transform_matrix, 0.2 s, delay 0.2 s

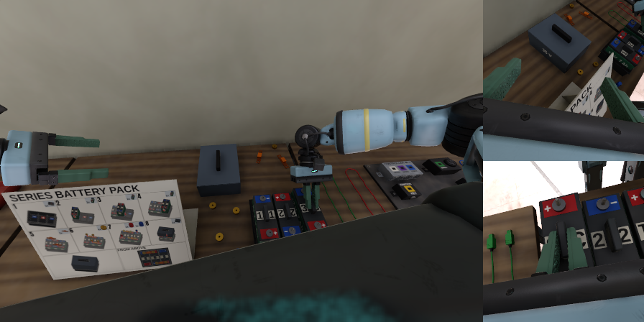R 298 -281 147, -71 10 -70, 13 99 1, 12. L 447 258 335, 36 -74 -57, -90 -43 -1, 110. Base. Camera 123 -18 613, 64 -14 -75, -22 -98 0
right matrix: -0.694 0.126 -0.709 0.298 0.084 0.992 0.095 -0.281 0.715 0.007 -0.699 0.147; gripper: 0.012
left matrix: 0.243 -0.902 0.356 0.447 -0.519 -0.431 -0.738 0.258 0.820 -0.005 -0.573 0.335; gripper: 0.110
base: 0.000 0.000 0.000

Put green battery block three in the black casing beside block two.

right matrix: -0.694 0.126 -0.709 0.299 0.090 0.992 0.089 -0.280 0.714 -0.002 -0.700 0.134; gripper: 0.000
left matrix: 0.243 -0.902 0.356 0.446 -0.518 -0.431 -0.739 0.259 0.820 -0.005 -0.572 0.335
